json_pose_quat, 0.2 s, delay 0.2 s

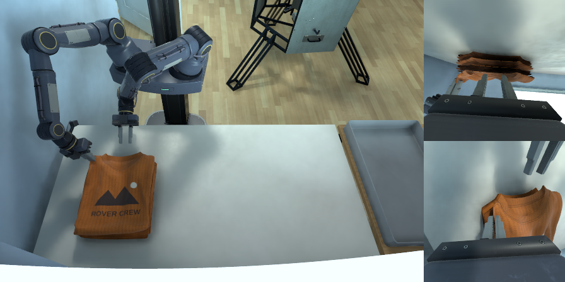R 579 -173 102, -6 34 -94, -17 92 34, 3. L 456 -70 81, 88 16 -44, -18 98 0, 31. Base. Camera 1075 381 1132, -54 -5 -84, -14 99 3
{"right": {"position": [0.579, -0.173, 0.102], "rotation": [0.015, 0.088, -0.981, -0.173], "gripper": 0.003}, "left": {"position": [0.456, -0.070, 0.081], "rotation": [0.527, -0.075, 0.845, 0.047], "gripper": 0.031}, "base": [0.000, 0.000, 0.000]}

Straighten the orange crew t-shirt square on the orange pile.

{"right": {"position": [0.579, -0.177, 0.081], "gripper": 0.000}}
